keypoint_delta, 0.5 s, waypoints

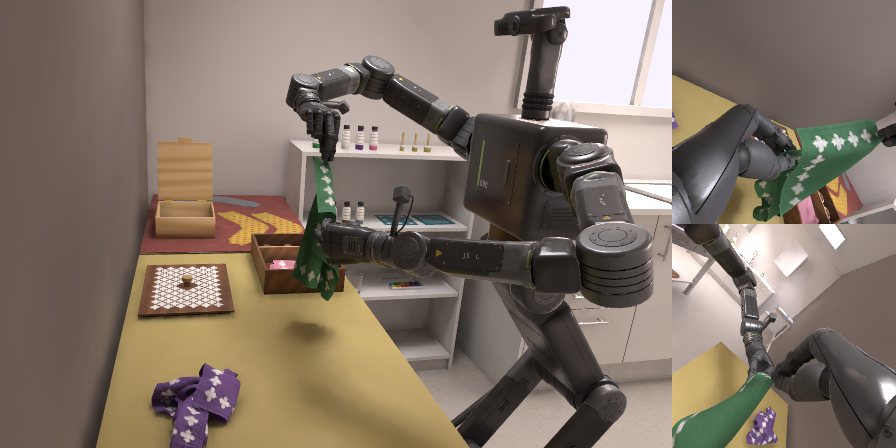R -5 187 1162, 7 86 -51, 40 -49 -77, 0, tips 13 43 124, 22 48 125, 7 52 127, -10 43 56, -22 42 51. L 12 309 1044, -23 9 97, 97 -5 24, 0, tips 14 -40 125, 23 -50 125, 5 -49 125, -10 -43 56, -22 -42 51. Base. Camera 587, 2 28 96, 100 -7 0

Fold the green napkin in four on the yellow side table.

R496521521469482469463478470t504518493i498492497m499489495r499499500l500500500 L517474500440515480444514470t503480493i497509496m500509495r500500500l501501500
